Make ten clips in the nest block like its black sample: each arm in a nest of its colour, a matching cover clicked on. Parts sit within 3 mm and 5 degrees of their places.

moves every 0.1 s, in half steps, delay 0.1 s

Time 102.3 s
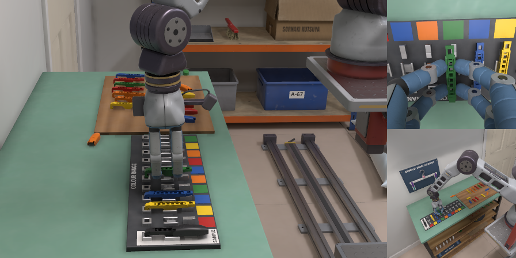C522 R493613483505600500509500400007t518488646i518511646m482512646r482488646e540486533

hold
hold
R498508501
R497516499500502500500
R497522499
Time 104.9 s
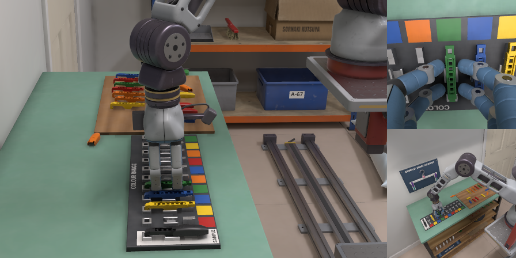C522 R492618482505600500507500400017t518483647i518516646m482517647r482483647e539490530

R500496500
R500484500
R500472504
R496460518
R489456537
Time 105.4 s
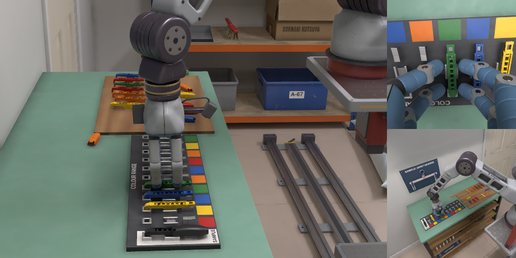C522 R492615483504600500507500400018t518483646i518517646m482517647r482483647e539488531

R480466566
R472482592
R469492607501500502500
R470496609
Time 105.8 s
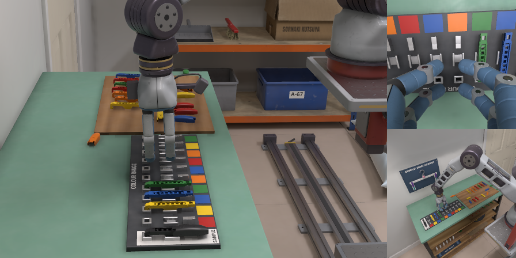C522 R488609498504600500507499400018t518483646i518517646m482517647r482483647e539481540

R469500607
R469502607
R469500607501500502500
R469500607
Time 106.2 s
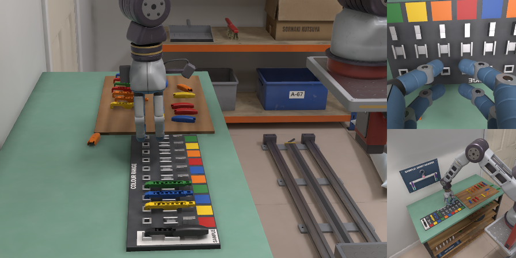C522 R481608519504600500507500400018t518483646i518517646m482517647r482483647e535477551

R469500607
R469500607501500502500
R468500606
R469500607
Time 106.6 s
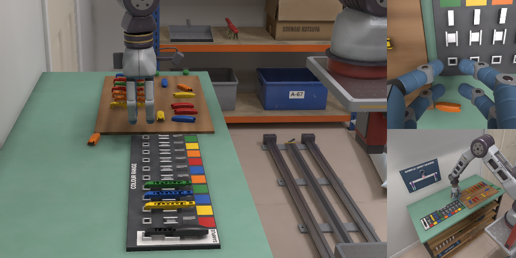C522 R475608541502600500507500400018t518483646i518517646m482517647r482483647e531474563

R469500607501500502500
R469500607
R468502606
R468504606501500502500
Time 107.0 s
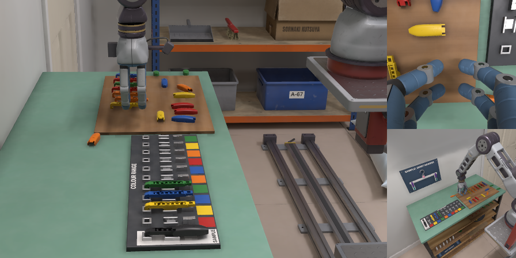C522 R468609563501600500507500400018t518483646i518517646m482517647r482483647e528474575

R472510597
R477516583
R483520560
R488518542501500502500
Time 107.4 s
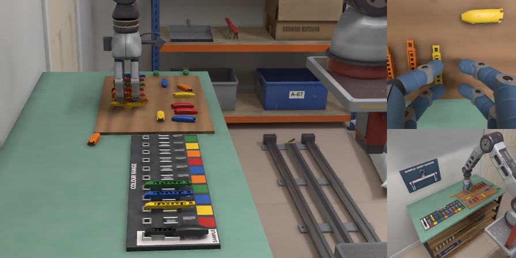C522 R463611582501600500508500400018t518483646i518517646m482517647r482483647e524476586

R493512521
hold
hold
hold
hold
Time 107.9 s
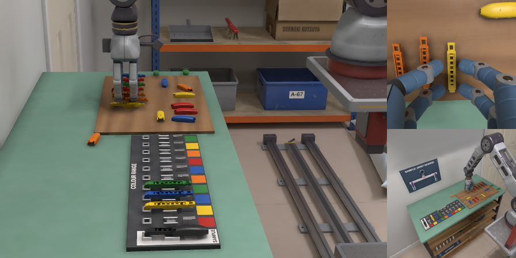C522 R461613586500600500507500400018t518483646i518517646m482517647r482483647e522478589

R500510500
R500518500500502500500
R499522498
R499516498
R500516500
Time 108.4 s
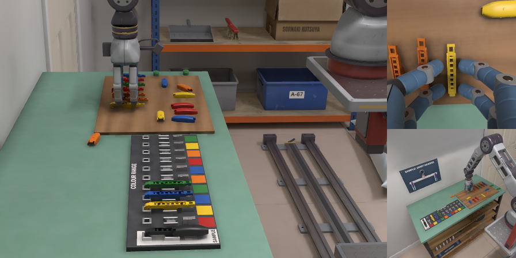C522 R461616586500600500507500400018t518483646i518517646m482517647r482483647e521479589

R500514500
R500510500
hold
hold
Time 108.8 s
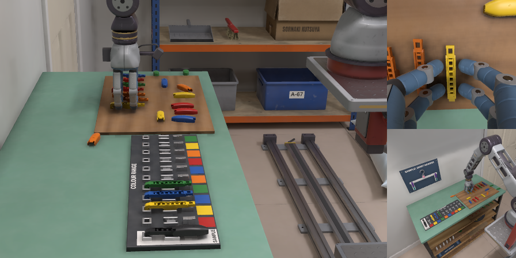C522 R461619586500600500507500400018t518483646i518517646m482517647r482483647e520481589

R500502500t500501500i500499500m500498500r500502500
Rt500505500i500496500m500494500r500506500
hold
R500498500t500505500i500496500m500494499r500506499
R500488500t500505500i500496500m500499499r500501499
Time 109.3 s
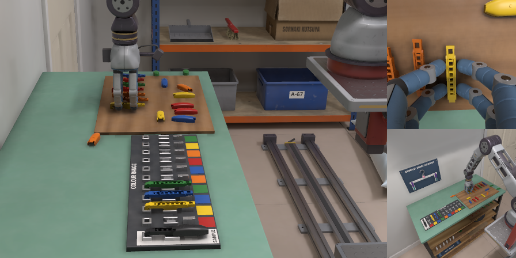C522 R461619586500600500507500400012t518487646i518514646m482513647r482487647e519481589

R504474498t500501500i500499500m500497499r500503499
R508458485t500503498i500493497m500491497r500509497
R516454465t500507497i500488495m500486495r500514495
R528460435499498498500t500509496i500487494m500485494r500515494
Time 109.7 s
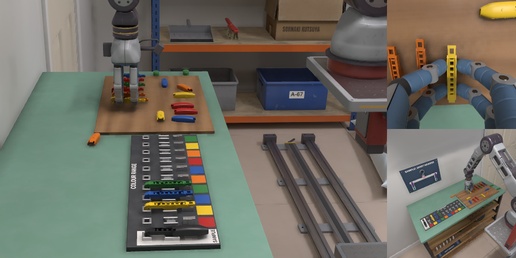C522 R462614585500600500507500400009t518488647i518513647m482512647r482488647e522478589

R539476413i500488495
R545490402501500497500
R545498399501500497500
R547500398
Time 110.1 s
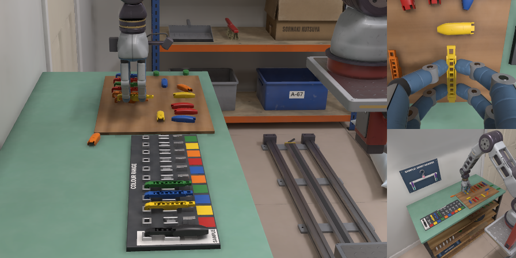C522 R469608569501600500507500400007t518489646i518512646m482511647r482488647e528473580

R547500398498498496500
R547502398
R545506402
R542510410501500497500
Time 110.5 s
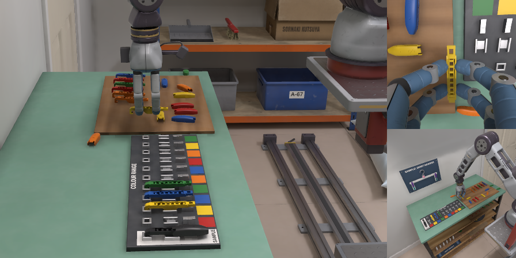C522 R479609548503600500508500400007t518489646i518512646m482511647r482488647e532471568

R535514422
R527518442499498498500
R519518462
R508512480
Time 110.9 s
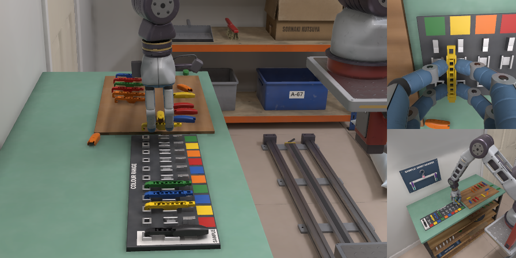C522 R486611532504600501508501400007t518489646i518512646m482511647r482488647e535473558

R501504493499500498500
hold
R500500500
R500500500
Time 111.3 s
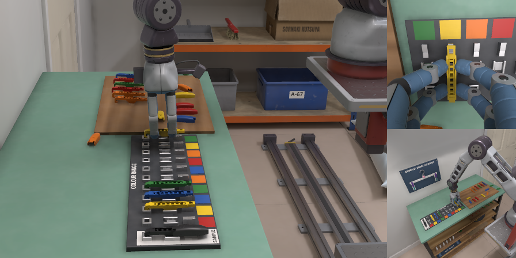C522 R487613530505600500509500400007t518489646i518512646m482511647r482488647e535474557

R500510500
R499518503500498500500
R501524502
R500520500
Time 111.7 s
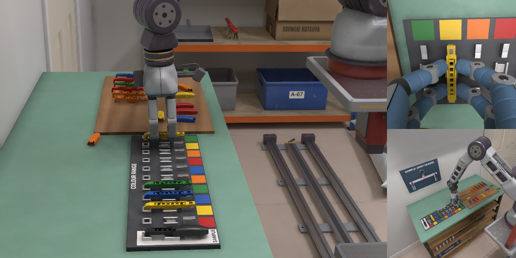C522 R488615530505600500510500400007t518489646i518512646m482511647r482488647e534475556

R500516500
R500512500
R500508500
hold
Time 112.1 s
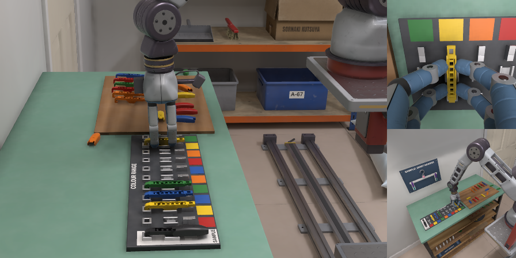C522 R488618530505600500510500400007t518489646i518512646m482511647r482488647e532477555

hold
Rt500506498i500491497m500489496r500511496
Rt500502499i500497499m500496499r500504499
Rt500499500i500501500m500501500r500499500
hold
Rt500499500
